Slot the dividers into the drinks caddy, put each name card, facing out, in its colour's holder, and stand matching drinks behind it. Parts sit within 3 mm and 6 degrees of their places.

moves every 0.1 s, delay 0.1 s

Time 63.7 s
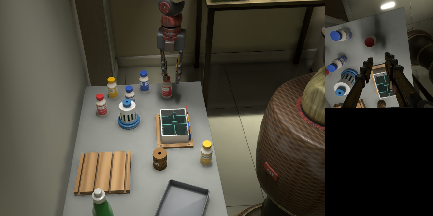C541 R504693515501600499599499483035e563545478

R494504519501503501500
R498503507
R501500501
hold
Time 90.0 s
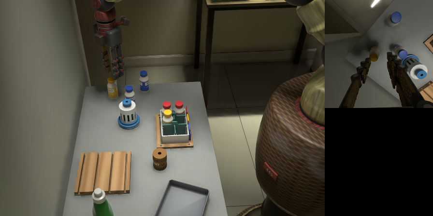C541 R451694523501600499574499433043e533572484

hold
hold
hold
R502506500500501500494
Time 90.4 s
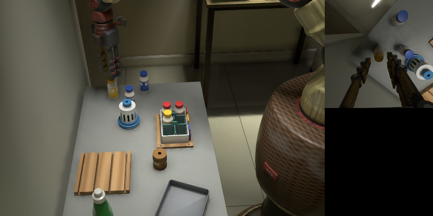C541 R449694525500600500574499432043e532574485

R502514500
R502516500
R501512500
R502506499
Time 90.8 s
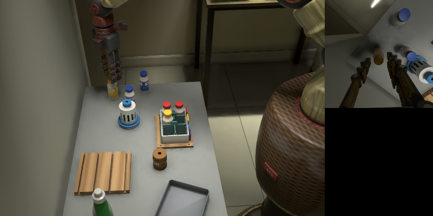C541 R449701525501600500573499432041e531577486

hold
R501497499
R501498500500500501485
R501498500
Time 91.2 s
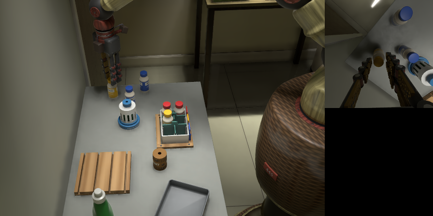C541 R449702525501600500573499432037e531577486

hold
hold
hold
R501498499501500500495
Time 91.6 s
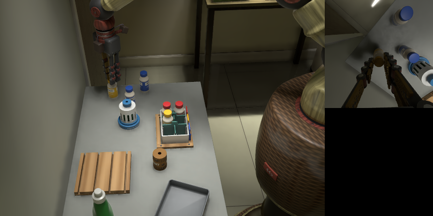C541 R449702525500600499573500432026e531577486

hold
R502498499500500500500
hold
hold
